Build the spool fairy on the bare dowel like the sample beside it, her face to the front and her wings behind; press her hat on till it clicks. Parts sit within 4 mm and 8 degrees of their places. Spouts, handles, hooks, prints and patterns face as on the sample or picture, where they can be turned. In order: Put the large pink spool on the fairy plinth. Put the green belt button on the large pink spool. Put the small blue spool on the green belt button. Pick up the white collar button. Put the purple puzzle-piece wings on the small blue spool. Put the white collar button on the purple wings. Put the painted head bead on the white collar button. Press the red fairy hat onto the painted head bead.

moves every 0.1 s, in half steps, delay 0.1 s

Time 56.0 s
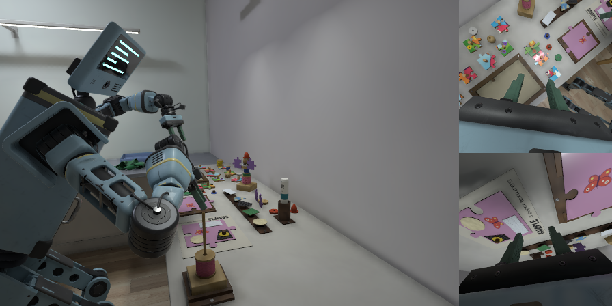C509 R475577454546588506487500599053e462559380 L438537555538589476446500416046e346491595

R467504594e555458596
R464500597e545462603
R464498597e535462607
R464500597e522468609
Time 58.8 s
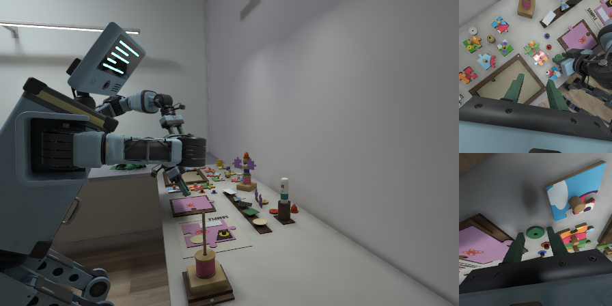C509 R451588515545589507485499599046e469532446 L438537555538589476446500416046e346492595

hold
hold
hold
hold
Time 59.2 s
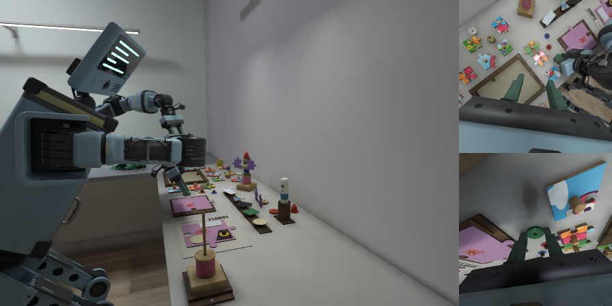C509 R451588515545589507485500599035e469532446 L438537555538589476446500416046e346492595

R500502500500500500496
hold
hold
R500488500
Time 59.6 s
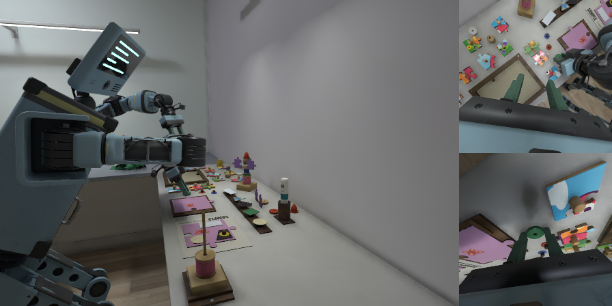C509 R451588515546589507485500599035e469532446 L438537555538589476446500416046e346492595

R500472500
R501446493e506462494
R501422484e508430489
R502410469e510404476
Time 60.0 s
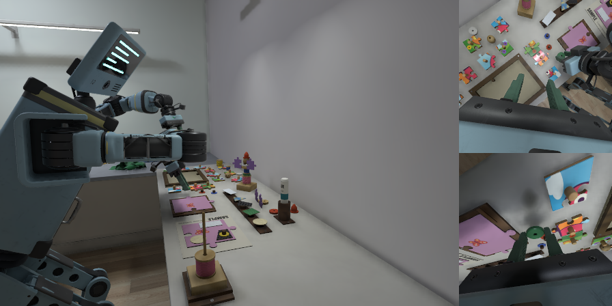C509 R451577513546589507485499599035e470523445 L438537555538589476446500416046e346491595

R502412452499504504500e512408456
R502424432499512513500e516438438
R502438418499520521500e515446419
R502454407499522524500e514460405
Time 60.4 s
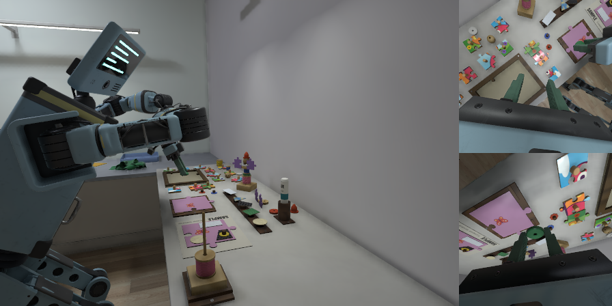C509 R452560499539592503493499600035e473507432 L438538555538589476446500416046e346492595

R502464401499520524500e514484394
R502478395500520523500e509500388
R503486394500520520500
R503486394500518520500
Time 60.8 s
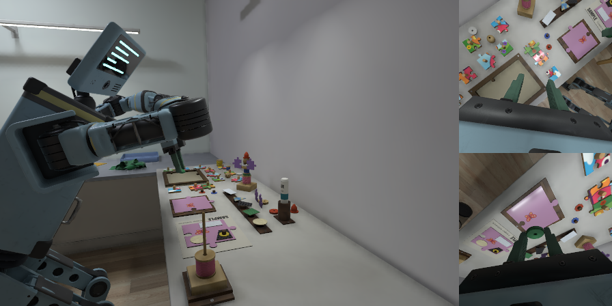C509 R453554476523597499509499600035e475506407 L438537555538589476446500416046e346492595

R502490395502518521500
R502490395502518521500
R503490397503518520500
R503488397503518520500
